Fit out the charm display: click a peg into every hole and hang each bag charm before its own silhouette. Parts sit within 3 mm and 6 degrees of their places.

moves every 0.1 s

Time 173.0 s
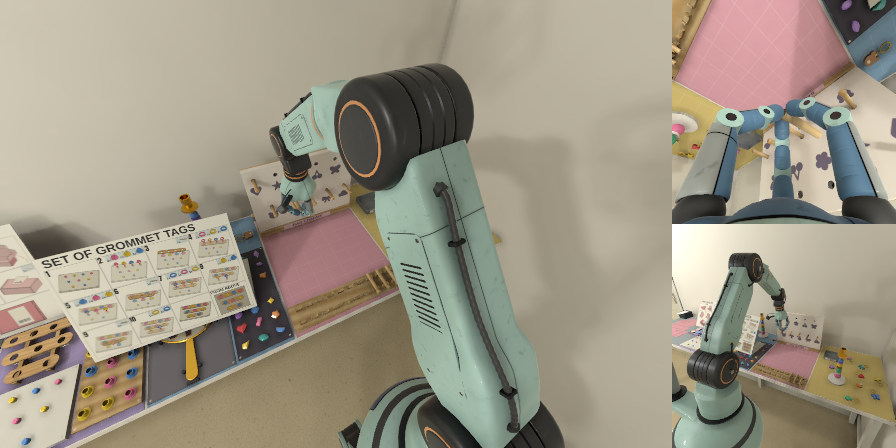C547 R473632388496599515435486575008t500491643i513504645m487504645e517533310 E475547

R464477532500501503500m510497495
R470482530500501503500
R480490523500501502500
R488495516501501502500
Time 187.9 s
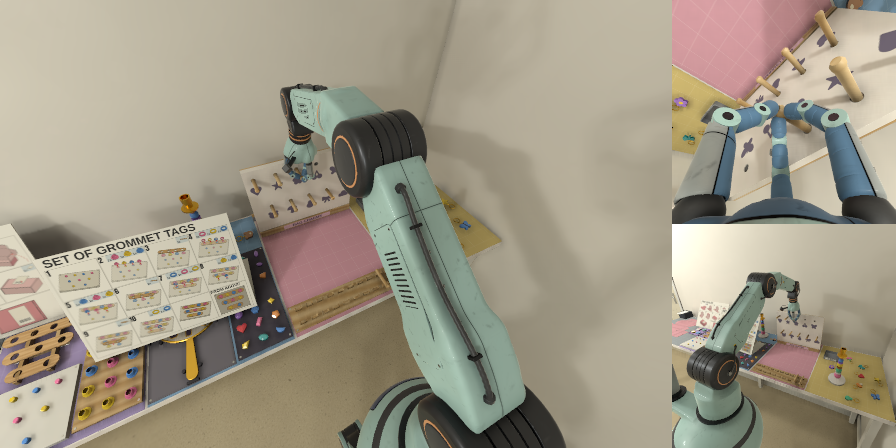C547 R473624417489597520435478572008t500485646i509504644m489499644e516550327 E475547

R502499496t500504498i497498498m504499498
R503497495t500498501i501499500m499500500
Rt500494501i503499500m497500500
Ri503500500m497501500
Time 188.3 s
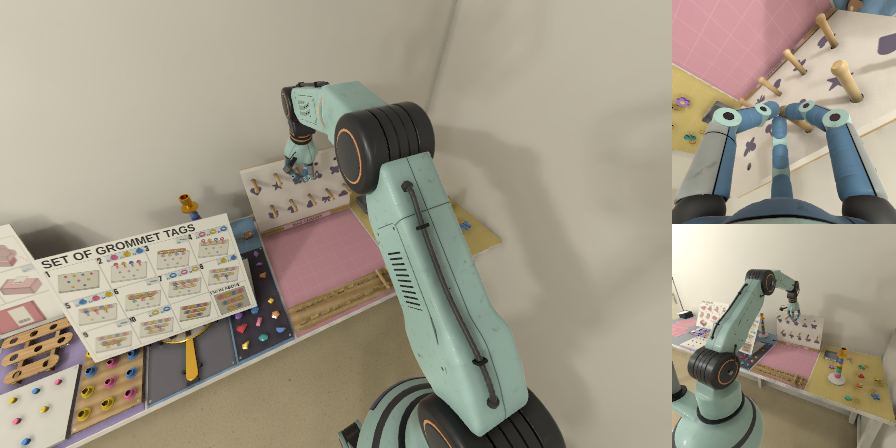C547 R474623415489597521435477572010t500484646i510505644m488500644e517547324 E475547

hold
Rt500499500
Ri501500500
R500498500t500497500i505502500m495504500
R501493498i506504501m495507501
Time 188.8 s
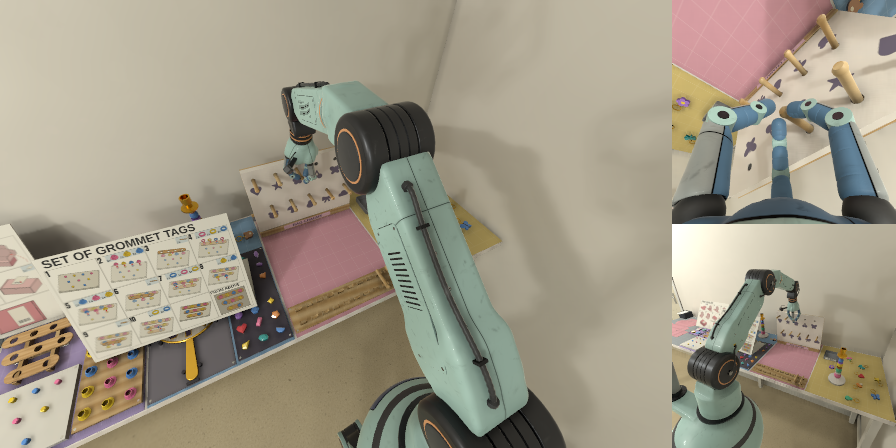C547 R474623415489597521434477572016t500480646i513506644m485502644e517547324 E475547

R503488496i506505502m496508502
R505488495500498500500m498506502
R507494493500495499500i503502502m499504502
R515505489499492498500i502501501m499502501
